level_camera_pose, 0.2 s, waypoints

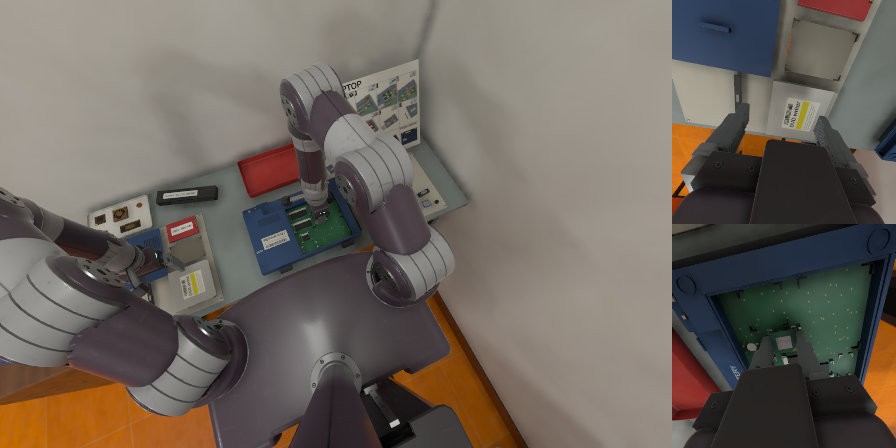R -57 811 391, 0 100 0, 39 0 -92, 34. L -498 761 181, 1 100 0, 92 -1 40, 94. Base. Camera 863, 0 91 40, 100 0 0
R486703348500600500539500408034 L376690295501600500592499540094 B500500500

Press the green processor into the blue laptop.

R486703348500600500540500408031 L376690295500600500592500540094
